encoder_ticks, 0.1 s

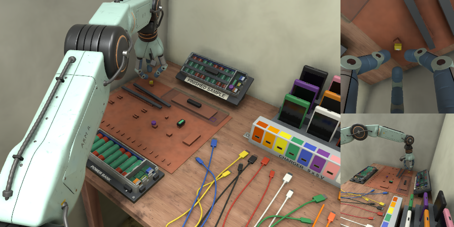R joints 19 53 38 4 67 -84, 675 -234 51, 20 -7 -98, 43 90 3, 24, tips 0 -20 147, 18 10 147, -17 10 147. Torso joints 150. Camera -254 -161 608, 78 -12 -62, -13 -99 4
2264,2647,2477,2093,2811,1096,24,0,-20,147,18,10,147,-17,10,147,150

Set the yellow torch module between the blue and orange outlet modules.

2265,2656,2457,2093,2818,1082,24,0,-21,147,18,10,147,-17,10,147,150
